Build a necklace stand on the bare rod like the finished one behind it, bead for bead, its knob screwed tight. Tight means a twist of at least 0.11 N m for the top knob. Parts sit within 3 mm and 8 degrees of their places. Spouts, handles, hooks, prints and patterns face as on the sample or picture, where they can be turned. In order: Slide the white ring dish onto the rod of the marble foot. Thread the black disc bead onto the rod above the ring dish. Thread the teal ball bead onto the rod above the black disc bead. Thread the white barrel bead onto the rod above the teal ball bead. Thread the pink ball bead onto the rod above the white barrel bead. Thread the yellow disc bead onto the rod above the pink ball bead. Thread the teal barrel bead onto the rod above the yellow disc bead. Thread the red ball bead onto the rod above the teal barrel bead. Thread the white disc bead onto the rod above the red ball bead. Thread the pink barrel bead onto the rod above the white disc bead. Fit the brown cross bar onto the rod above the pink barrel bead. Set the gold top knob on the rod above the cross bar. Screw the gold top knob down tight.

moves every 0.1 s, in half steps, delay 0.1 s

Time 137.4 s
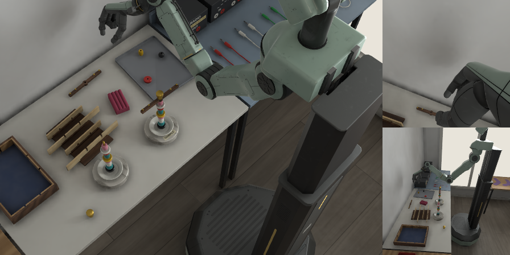C558 R437860570465585461426500567020t519529648i520584650m508553590r487548579e529853515

R496502567
R496512541502500499500
R497510519
hold
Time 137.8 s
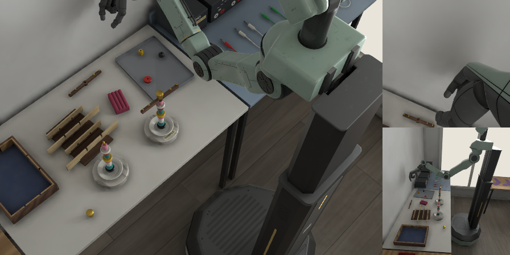C558 R436860586465585460425500566020t519529648i520584650m508553590r487548579e527844525

hold
hold
hold
R500502500
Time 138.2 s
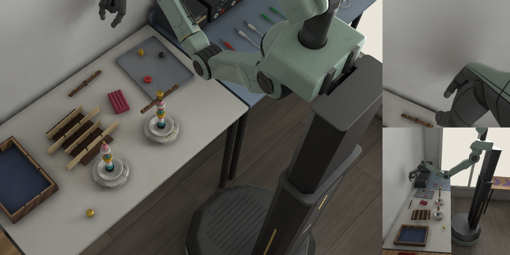C558 R436860586465585461425500567020t519529648i520584650m508553590r487548579e527844525

R500506500
R500516500e500516500
R500526500e500530500
R500534500e500538500
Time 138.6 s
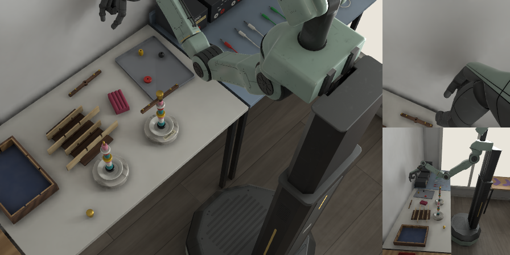C558 R436863586465585461425500567020t519529648i520584650m508553590r487548579e527845525

R500540500e502540499
R500550500e503544497
R500550500e502544499
R500546500e502544499
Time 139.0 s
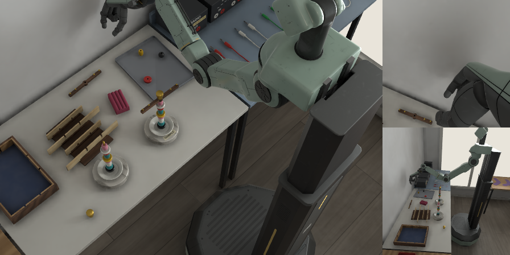C558 R436873586465585461425500567020t519529648i520584650m508553590r487548579e527854525

R500542500e502542499
R500540500e502540499
R500536500e500540500
R500538500e500542500
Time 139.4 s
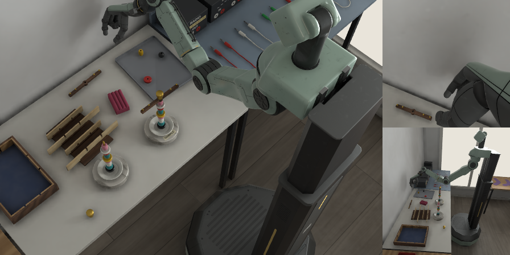C558 R436883586465585461425500567020t519529648i520584650m508553590r487548579e527864525

R500540500e500542500
R500542500e502542499
R499542498e502542499
R499542498e502542499
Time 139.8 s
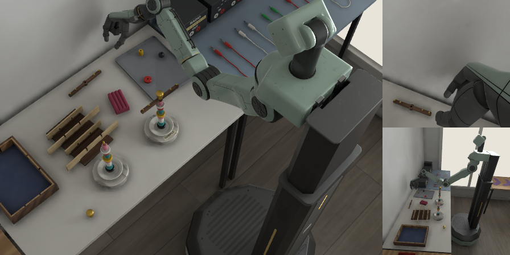C558 R436892586465585461425500567020t519529648i520584650m508553590r487548579e527873525

R500540500e500540500
R500538500e501540502
R500538500e501542502
R500542500e502544499
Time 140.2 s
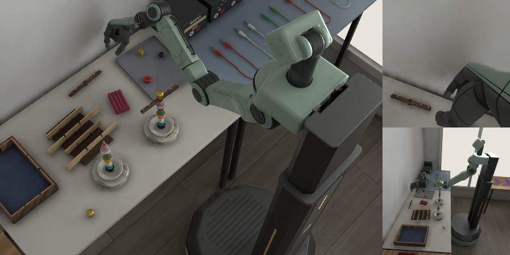C558 R436901586465585461425500567020t519529648i520584650m508553590r487548579e527882525

R500542500e502542499
R500540500e502540499
R500534500e501538502
R500526500e499536503
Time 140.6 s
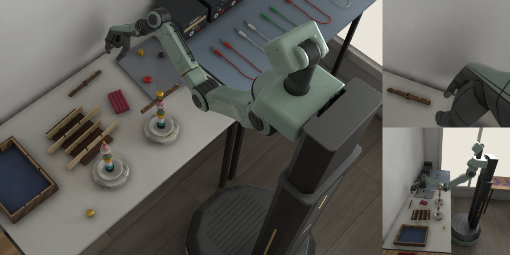C558 R436910586465585461425500567020t519529648i520584650m508553590r487548579e527892525

R500514500e499522503
hold
hold
hold
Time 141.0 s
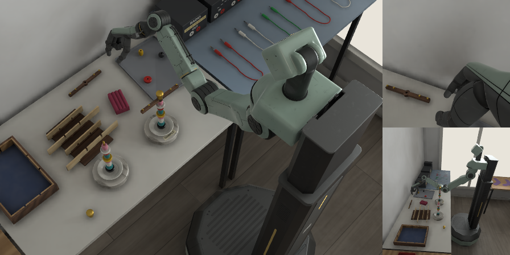C558 R436913586465585461425500567020t519529648i520584650m508553590r487548579e527897525

hold
R491506493
R480510485498502501500
R460512469498504501500
